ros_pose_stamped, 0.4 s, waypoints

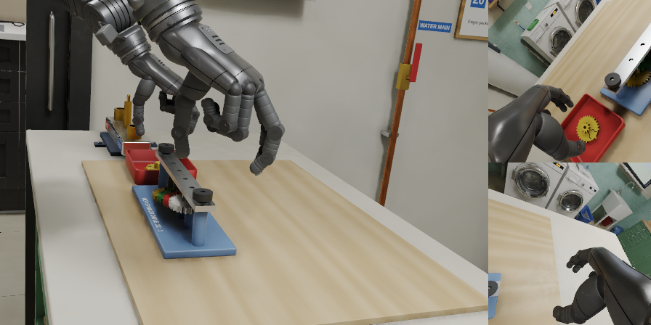R 413 -238 182, 0 0 -100, 82 -57 0, 70, tips 15 4 124, 24 89 125, 6 89 125, -10 41 66, -22 39 60. L 461 208 93, 0 0 -100, -92 39 0, 61, tips 15 -9 124, 24 -84 125, 6 -84 125, -10 -41 63, -22 -40 57. Base. Camera 194 -827 355, 37 89 -28, 93 -36 10
right_pose: {position: {x: 0.4126, y: -0.2376, z: 0.1818}, orientation: {x: 0.885, y: 0.466, z: -0.001, w: 0.001}}
right_gripper: {position: 0.0700}
right_thumb: {thumb_x: 0.0150, thumb_y: 0.0041, thumb_z: 0.1239}
right_index: {index_x: 0.0238, index_y: 0.0892, index_z: 0.1252}
right_middle: {middle_x: 0.0060, middle_y: 0.0891, middle_z: 0.1254}
right_ring: {ring_x: -0.0102, ring_y: 0.0406, ring_z: 0.0657}
right_little: {little_x: -0.0218, little_y: 0.0387, little_z: 0.0596}
left_pose: {position: {x: 0.4606, y: 0.2081, z: 0.0927}, orientation: {x: -0.553, y: 0.833, z: -0.001, w: 0.001}}
left_gripper: {position: 0.0607}
left_thumb: {thumb_x: 0.0153, thumb_y: -0.0086, thumb_z: 0.1243}
left_index: {index_x: 0.0237, index_y: -0.0843, index_z: 0.1252}
left_middle: {middle_x: 0.0058, middle_y: -0.0844, middle_z: 0.1250}
left_ring: {ring_x: -0.0103, ring_y: -0.0410, ring_z: 0.0631}
left_little: {little_x: -0.0222, little_y: -0.0398, little_z: 0.0569}
base: {forward: 0.0000, left: 0.0000, turn_left: 0.000}

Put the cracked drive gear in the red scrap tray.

right_pose: {position: {x: 0.4126, y: -0.2385, z: 0.1819}, orientation: {x: 0.885, y: 0.466, z: 0.000, w: 0.001}}
right_thumb: {thumb_x: 0.0151, thumb_y: 0.0042, thumb_z: 0.1239}
right_index: {index_x: 0.0238, index_y: 0.0894, index_z: 0.1251}
right_middle: {middle_x: 0.0059, middle_y: 0.0894, middle_z: 0.1250}
right_ring: {ring_x: -0.0103, ring_y: 0.0407, ring_z: 0.0654}
right_little: {little_x: -0.0215, little_y: 0.0386, little_z: 0.0597}
left_pose: {position: {x: 0.4297, y: 0.2165, z: 0.1686}, orientation: {x: -0.553, y: 0.833, z: 0.000, w: 0.000}}
left_gripper: {position: 0.0706}
left_thumb: {thumb_x: 0.0153, thumb_y: -0.0039, thumb_z: 0.1241}
left_index: {index_x: 0.0237, index_y: -0.0894, index_z: 0.1251}
left_middle: {middle_x: 0.0057, middle_y: -0.0890, middle_z: 0.1246}
left_ring: {ring_x: -0.0102, ring_y: -0.0410, ring_z: 0.0652}
left_little: {little_x: -0.0217, little_y: -0.0396, little_z: 0.0583}
base: {forward: -0.0003, left: 0.0004, turn_left: 0.000}
